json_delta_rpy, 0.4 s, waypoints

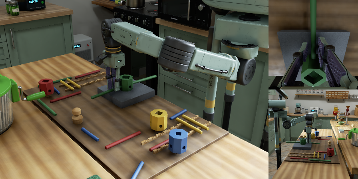R 448 -425 76, 0 0 -100, -24 -97 0, 23. Base. Camera 1347 369 621, -72 -55 -43, -61 80 -1

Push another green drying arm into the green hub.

{"arm": {"position": {"x": 91.8, "y": 61.4, "z": 96.4}, "rotation": {"roll": 0.1, "pitch": 0.2, "yaw": -8.0}}}
